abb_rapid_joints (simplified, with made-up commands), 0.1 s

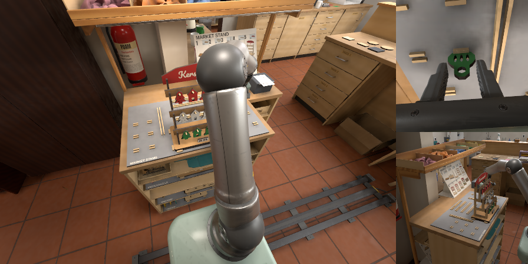R joints -9 31 -47 96 39 53 -53, 570 -222 58, 27 0 -96, 0 100 0, 38. Torso joints 393. Base. Camera 6 129 550, 62 -18 -76, -28 -96 0
MoveAbsJ [-9.0,31.4,-46.9,96.5,39.2,52.8,-53.0], v10, fine, tool0;
g_MoveTo 37.7;
Set_torso [392.7];
Set_base [0.0,0.0,0.0];

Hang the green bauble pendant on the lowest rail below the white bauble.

MoveAbsJ [-8.6,31.4,-46.7,96.5,39.7,53.1,-53.3], v20, fine, tool0;
g_MoveTo 0.0;
Set_base [0.0,0.1,0.0];
